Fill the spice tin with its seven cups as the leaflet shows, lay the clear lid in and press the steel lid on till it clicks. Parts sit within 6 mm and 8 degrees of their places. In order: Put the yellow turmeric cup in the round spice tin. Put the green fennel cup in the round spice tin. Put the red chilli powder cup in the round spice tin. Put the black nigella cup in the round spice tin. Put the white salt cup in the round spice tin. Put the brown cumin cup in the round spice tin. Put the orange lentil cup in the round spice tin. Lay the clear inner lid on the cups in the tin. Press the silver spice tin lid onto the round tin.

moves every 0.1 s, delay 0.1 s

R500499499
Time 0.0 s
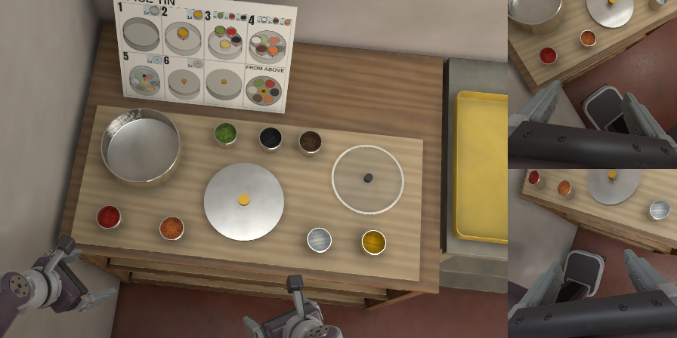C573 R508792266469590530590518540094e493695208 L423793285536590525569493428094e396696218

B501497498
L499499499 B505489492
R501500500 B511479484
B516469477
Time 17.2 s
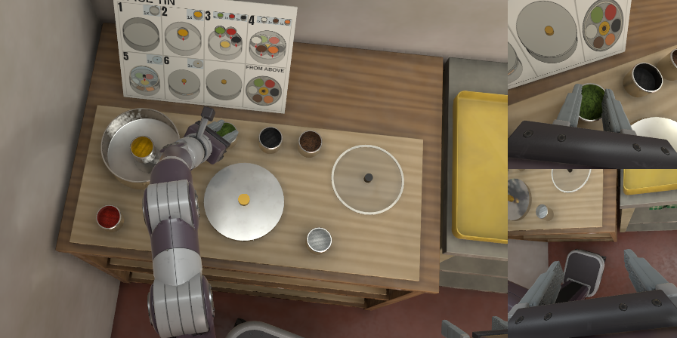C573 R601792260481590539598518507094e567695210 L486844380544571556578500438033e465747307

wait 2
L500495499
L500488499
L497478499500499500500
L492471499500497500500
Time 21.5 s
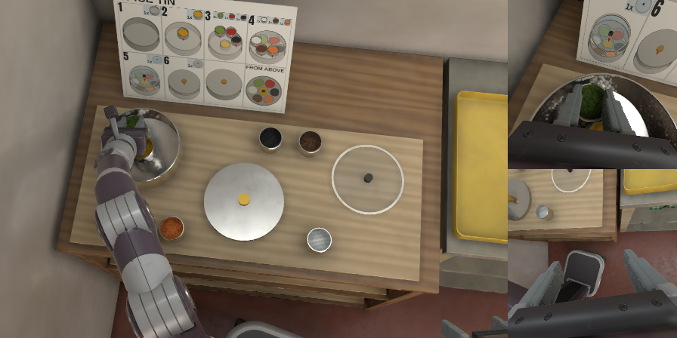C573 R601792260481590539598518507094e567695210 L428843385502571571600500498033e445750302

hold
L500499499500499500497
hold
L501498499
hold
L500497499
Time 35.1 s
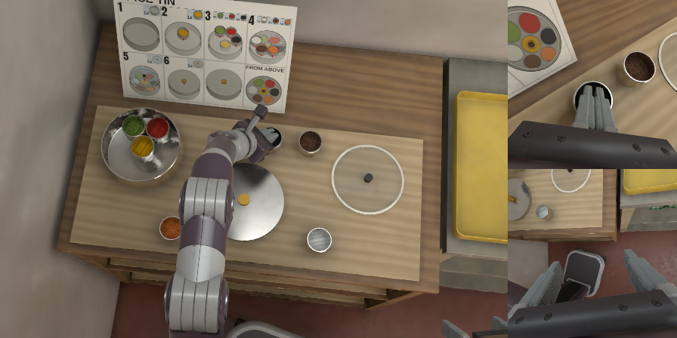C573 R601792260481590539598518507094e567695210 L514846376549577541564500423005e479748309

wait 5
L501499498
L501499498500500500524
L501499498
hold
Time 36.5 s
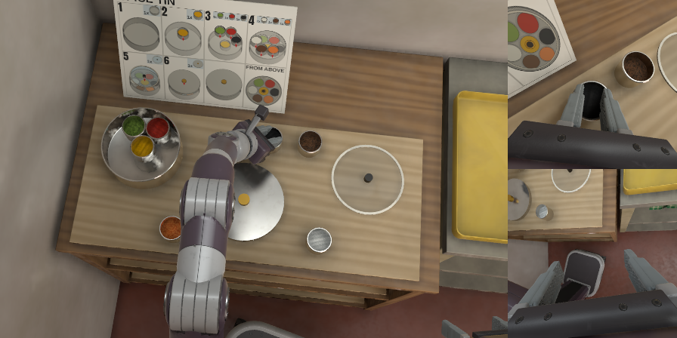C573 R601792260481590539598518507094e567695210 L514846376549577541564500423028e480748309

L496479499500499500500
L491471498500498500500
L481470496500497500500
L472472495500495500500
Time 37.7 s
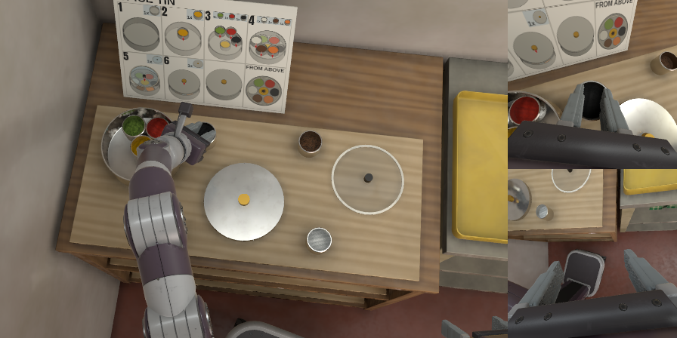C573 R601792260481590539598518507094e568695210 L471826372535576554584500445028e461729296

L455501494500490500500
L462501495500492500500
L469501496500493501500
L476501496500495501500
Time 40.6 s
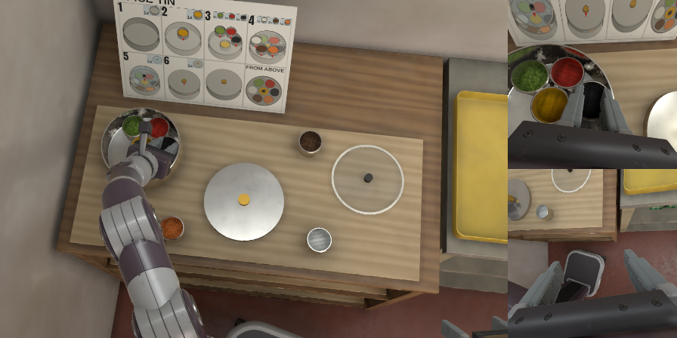C573 R601792260481590539598518507094e567695210 L450841369525577559592500461028e450740297

L500507500
L500504499
L500502499
hold
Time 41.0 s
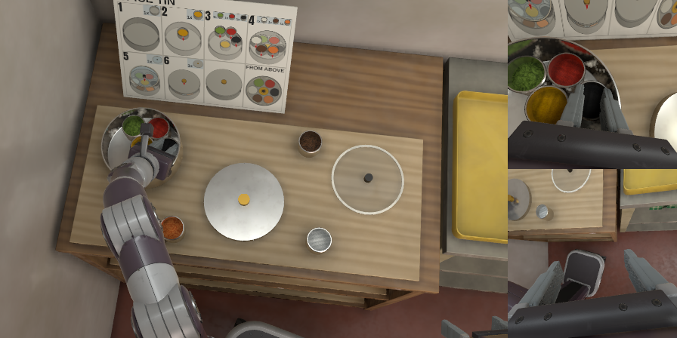C573 R601792260481590539598518507094e568695210 L450845369525577559592500461028e449743298

hold
L500499499500500500497
hold
hold
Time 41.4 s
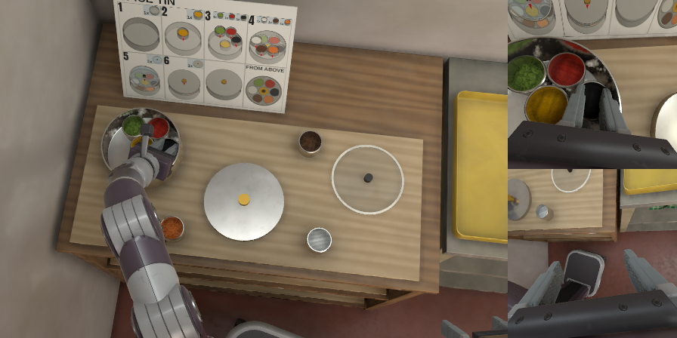C573 R601792260481590539598518507094e568695210 L450845369525577559592500461025e449743298

hold
L500496499
L500491499
L500483499
L501476499
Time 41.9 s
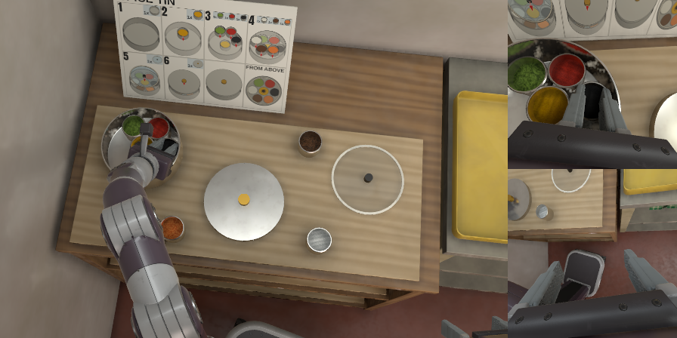C573 R601792260481590539598518507094e568695210 L450843369525577559592500461025e449742298

L506473496500501500482
L514476491500503500500
L524482485500506500500
L535489479500509500500
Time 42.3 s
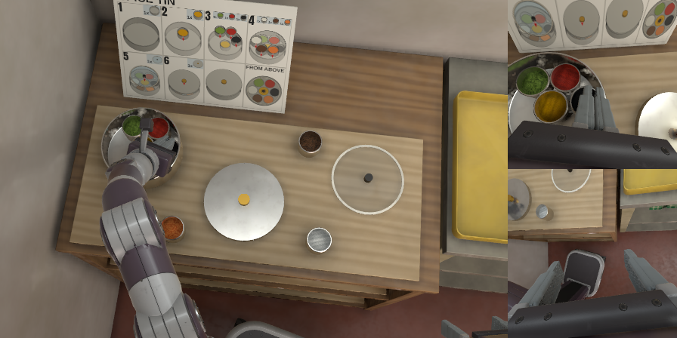C573 R601792260481590539598518507094e568695210 L453833368526576559591500460003e452733294

L544494474500512500500
L547497472500513500500
L548499471500514499500
L549501470499515499500
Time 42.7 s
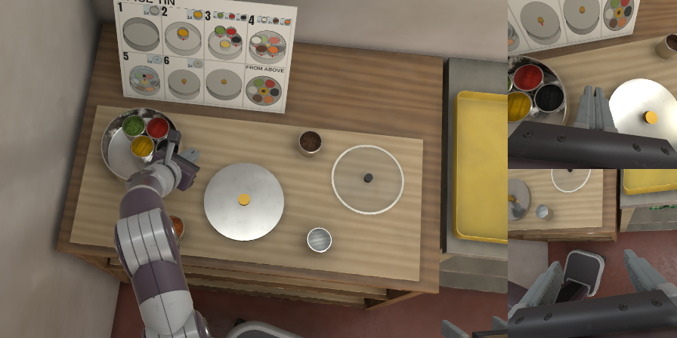C573 R601792260481590539598518507094e567695210 L469830357534577555584501446003e459728289

L549502470499516500500
L548502470500517500500
L548502470500517499500
L547503470499517499500
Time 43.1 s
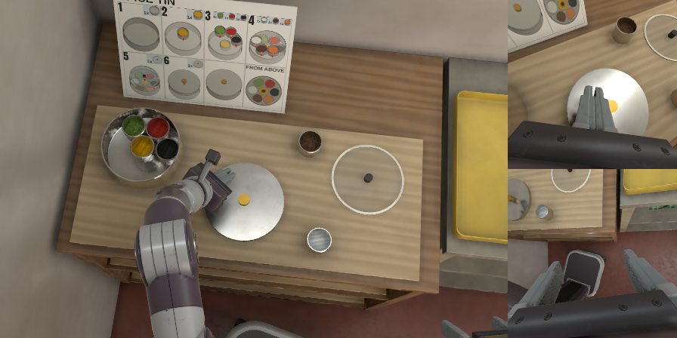C573 R601792260481590539598518507094e567695210 L490831345545577545570501428003e467726285

L547504469499518499500
L547504469500519499500
L545504470500518499500
L542504472500517499500
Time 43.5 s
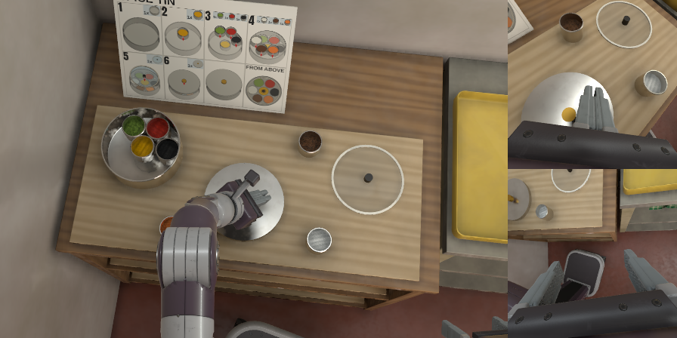C573 R601792260481590539598518507094e567695210 L510832332555577532549501413003e476726283

L536504476499516499500
L529504480499513499500
L521502485500509499500
L513501490500506500500
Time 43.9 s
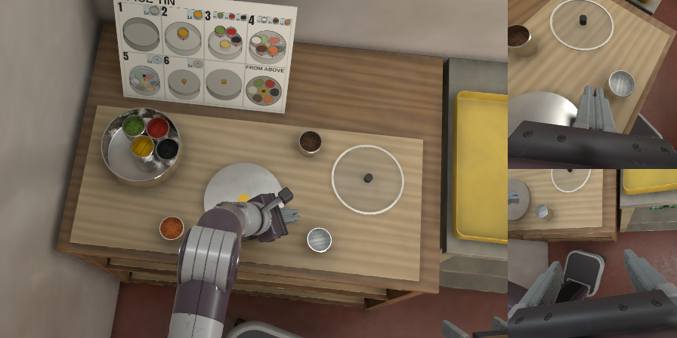C573 R601792260481590539598518507094e567695210 L526834321561577519529500404003e483727283

L507501494500504500500
hold
hold
hold
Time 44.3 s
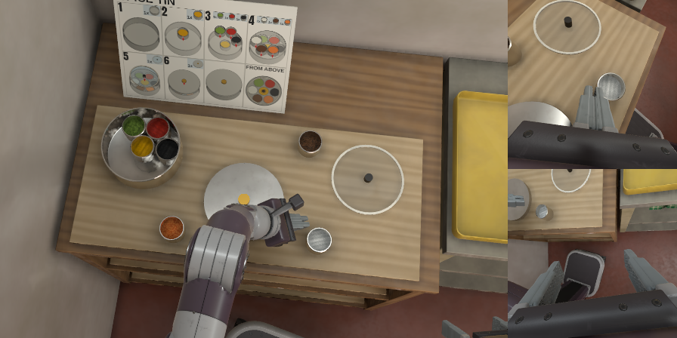C573 R601792260481590539598518507094e567695210 L530835318562577515523500403003e485727283

hold
hold
L499499500
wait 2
L499500499
hold
L500499499
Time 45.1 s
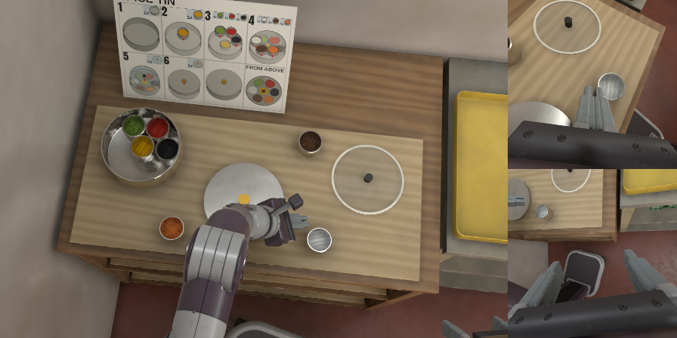C573 R601792260481590539598518507094e568695210 L529835319562577515523500403003e485727283

L504500497
L508501494
L516504490
L522507487500500499500
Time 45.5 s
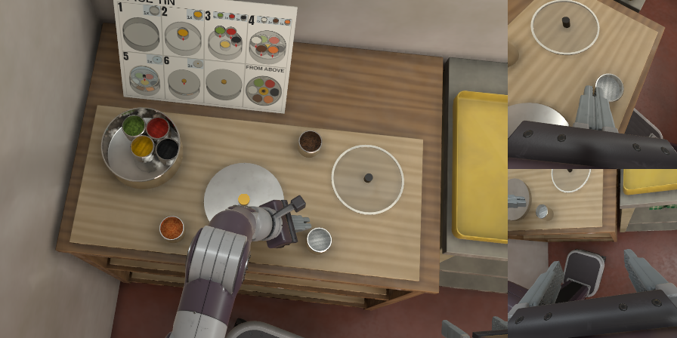C573 R601792260481590539598518507094e568695210 L531836317562577515523500403003e486728282

L521512486
L517516488
L509516493
L503515497
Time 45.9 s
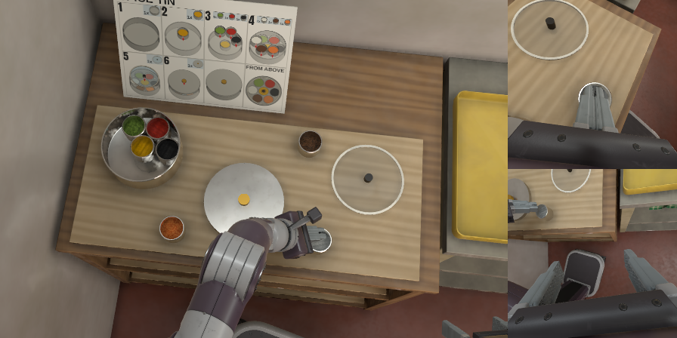C573 R601792260481590539598518507094e567695210 L540841312562577515523500403003e492732281

L500511499
L499507500
hold
hold
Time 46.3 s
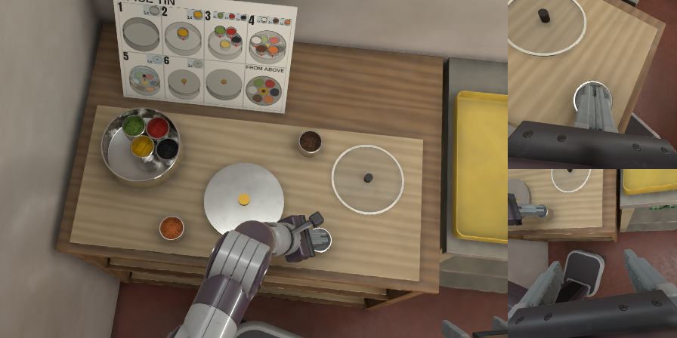C573 R601792260481590539598518507094e567695210 L541846311563577514523500403003e493737282

hold
L500499498
L500499498500500500526
L500499498
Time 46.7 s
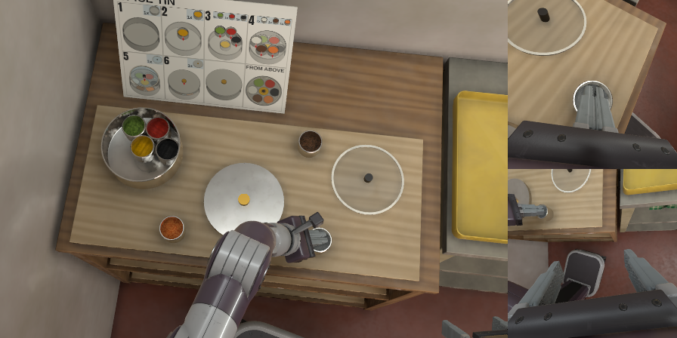C573 R601792260481590539598518507094e568695210 L541846311563577515523500403003e493737282

hold
hold
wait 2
L499494500
L498487500500499500500
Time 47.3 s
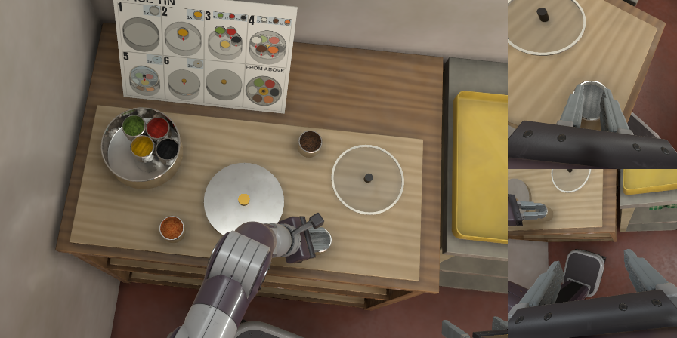C573 R601792260481590539598518507094e568695210 L541846311563577515523500403028e493737282

L494479502500497500500
L488473505500495500500
L477471512500491500500
L467473518500486500500
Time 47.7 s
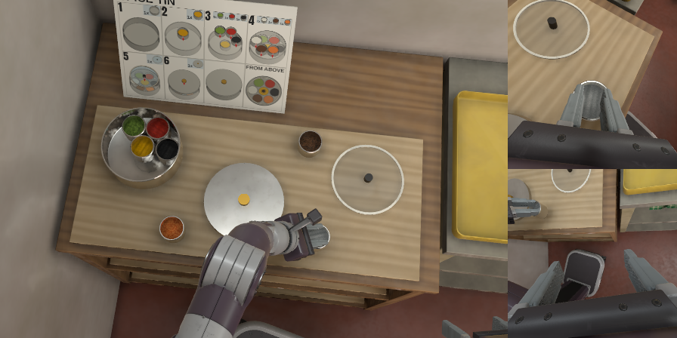C573 R601792260481590539598518507094e568695210 L538838312562577517527500404028e490730278

L461479521500483500500
L457485522500482500500
L457490523500482500500
L456493523500481500500
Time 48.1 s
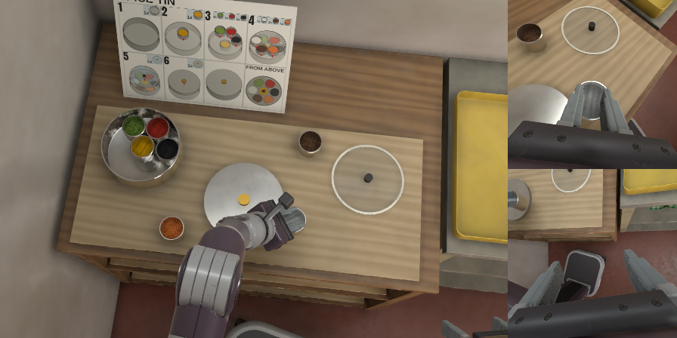C573 R601792260481590539598518507094e568695210 L522829321556576531549500413028e482722274

Re500501500 L456494523500481501500e486493503
L455495522500481501500e487494505
L454497523500481501500e486498504
L453498524500480500500e486501503
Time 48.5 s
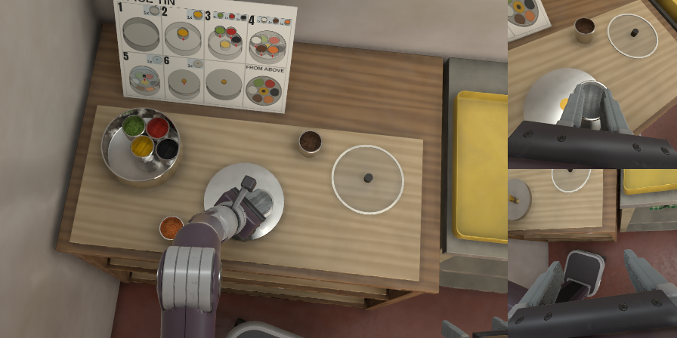C573 R601792260481590539598518507094e568695210 L504826331546577545571500429028e475719275

L452499524500480500500e486502504
L451499524501481501500e486503504
L448499524500481501500
L447499524500481501500
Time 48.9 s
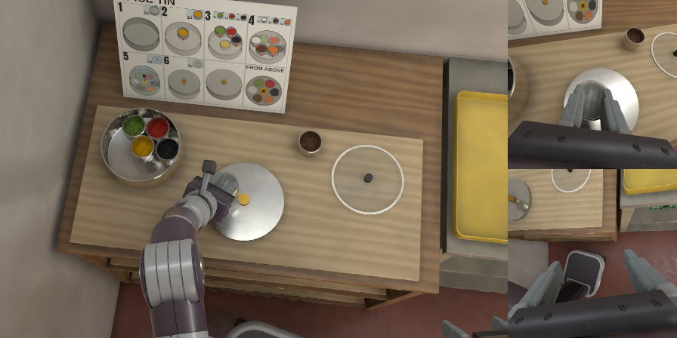C573 R601792260481590539598518507094e568695210 L483826342531576556588499452028e469720277

L447500524500481501500
L448500524500482501500
L447500524500483501500
L447500523501483501500
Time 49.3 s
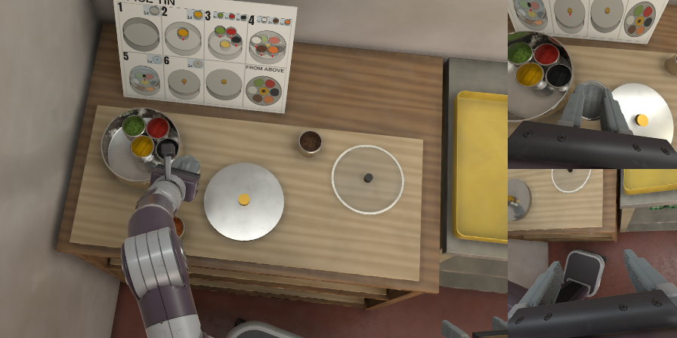C573 R601792260481590539598518507094e567695210 L461826353515577562597499477028e462722281

L447500523501484501500
L449500522500485501500
L454500520500487501500
L460500518501489501500
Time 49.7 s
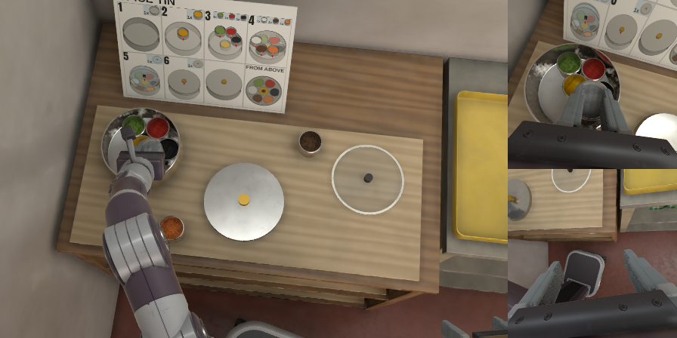C573 R601792260481590539598518507094e567695210 L439827363500577564600499500028e454727288

L466499515501491500500
L474499510500493500500
L482498507500495501500
L490498504501497501500
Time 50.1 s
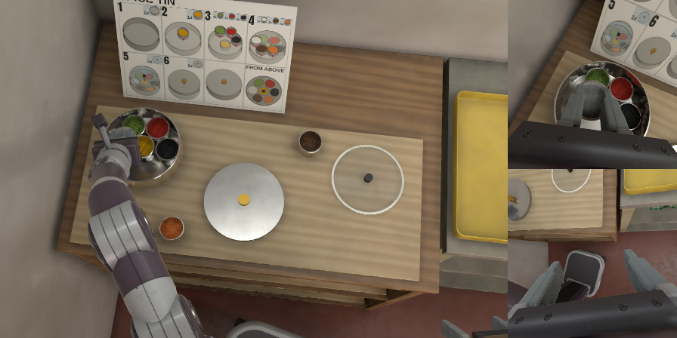C573 R601792260481590539598518507094e567695210 L425827370492577564599499513028e448730293

L496498501
hold
hold
hold
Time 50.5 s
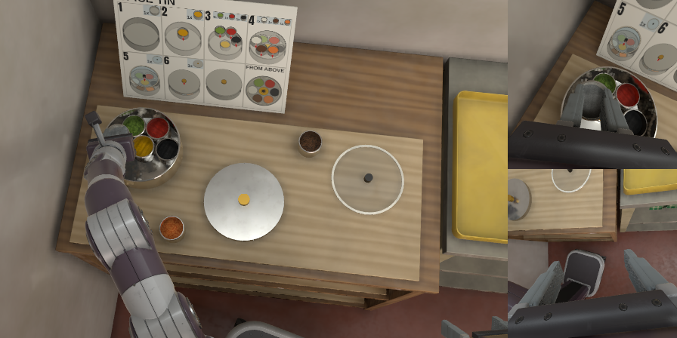C573 R601792260481590539598518507094e567695210 L422827372490576564599500515028e447731293

L500499500
hold
L499503499
L497507498
L494510498
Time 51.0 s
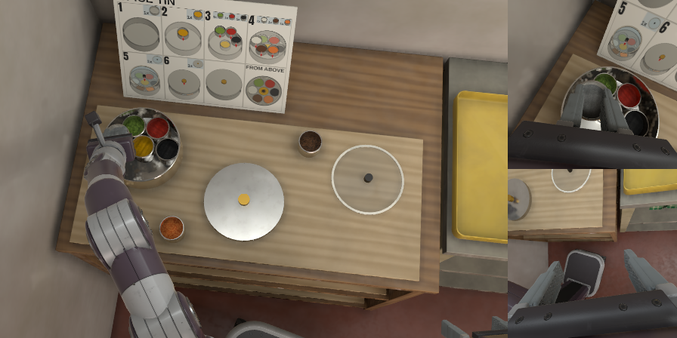C573 R601792260481590539598518507094e567695210 L422829372490576564599500515028e447731293

L491511498
L492510499
L495508499
L498510499
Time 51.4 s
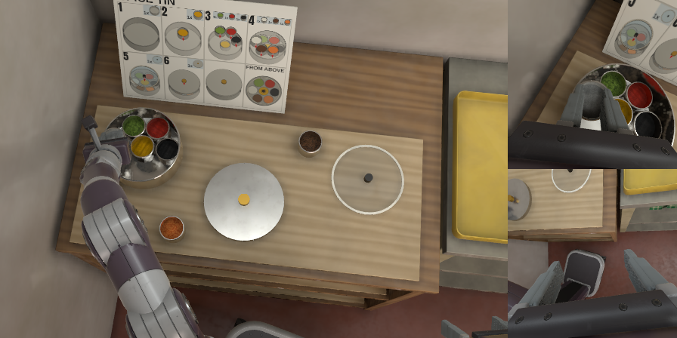C573 R601792260481590539598518507094e567695210 L418834372490576564599500515028e444736295

L500515499
L500516500
L501514501
L501512502
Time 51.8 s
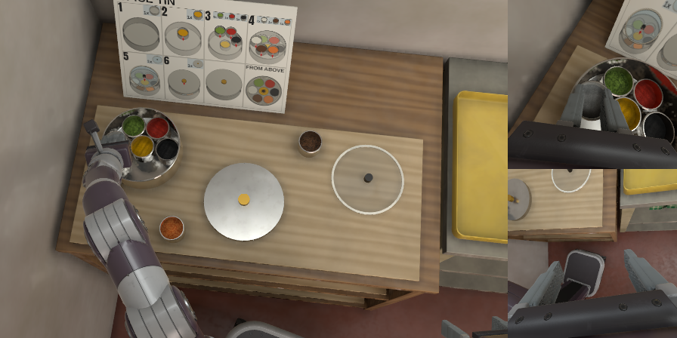C573 R601792260481590539598518507094e567695210 L418840372490576564599500515028e443741296

L501511502
L501507501
L501504499
L501501499
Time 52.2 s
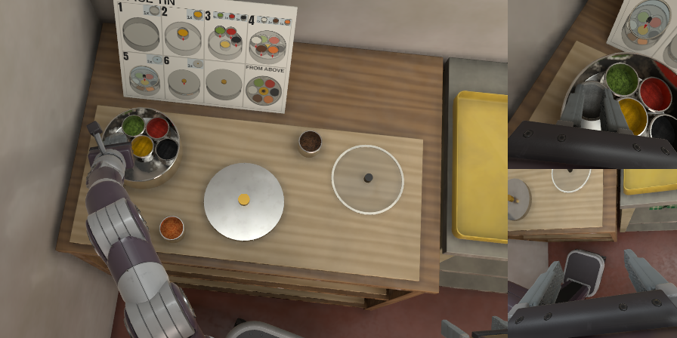C573 R601792260481590539598518507094e567695210 L419845373490577564599500515028e443746297

L501500499
hold
hold
L500500499500500500497
hold
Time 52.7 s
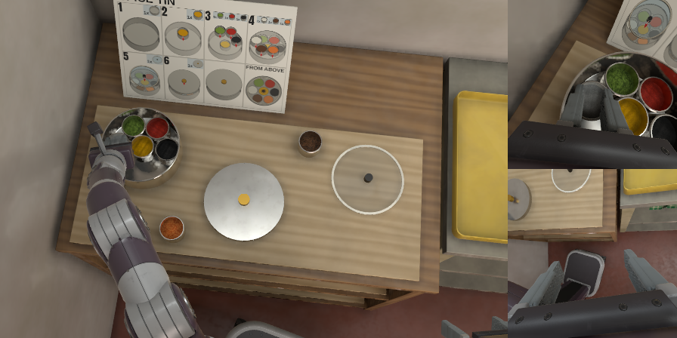C573 R601792260481590539598518507094e567695210 L419845373490576564599500515028e443747297

L500500499500500500497
hold
L501495499
L501490499
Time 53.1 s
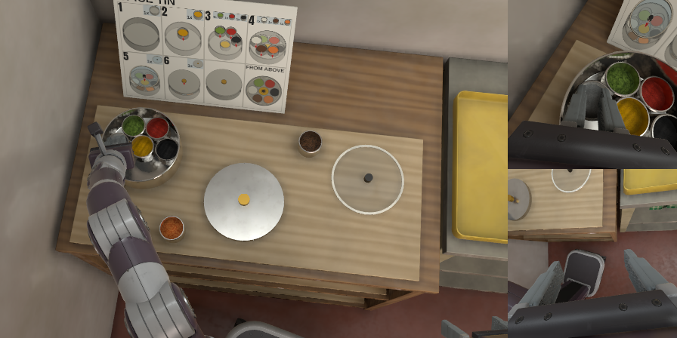C573 R601792260481590539598518507094e567695210 L418846373490576564599500515022e443747297

L501483499
L501475499
L506473500499501499485
L515476500498503499500
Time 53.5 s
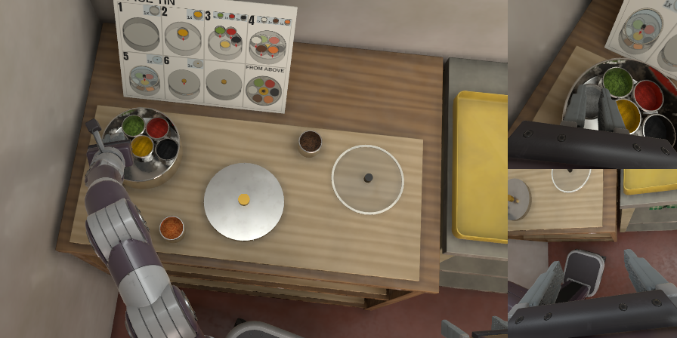C573 R601792260481590539598518507094e567695210 L419839373490576564599500516022e444741296

L528482500496506500500
L542489500495509500500
L551495500494511499500
L555498499493512499500
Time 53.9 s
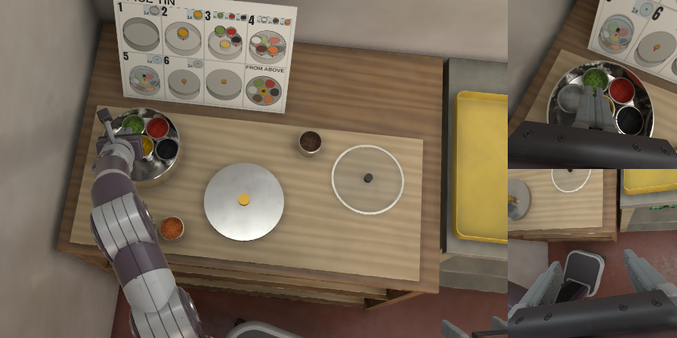C573 R601792260481590539598518507094e567695210 L430831373495579561600501507004e449732297

L555501499493513499500
L555502499493513500500
L556502498493513500500
L555502498493513500500
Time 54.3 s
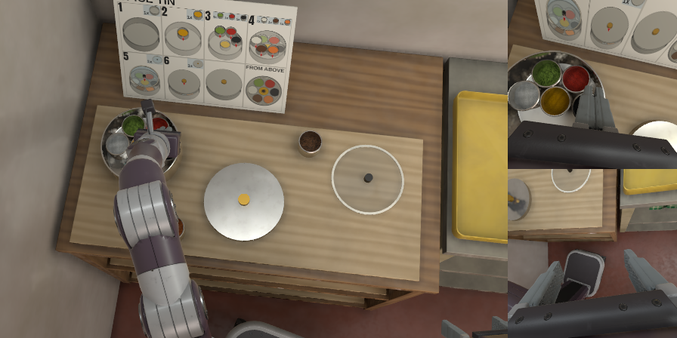C573 R601792260481590539598518507094e567695210 L453831373505585552599501489004e459727301

L554503498493514501500
L553504498493514501500
L553503498493513502500
L552502499494513502500
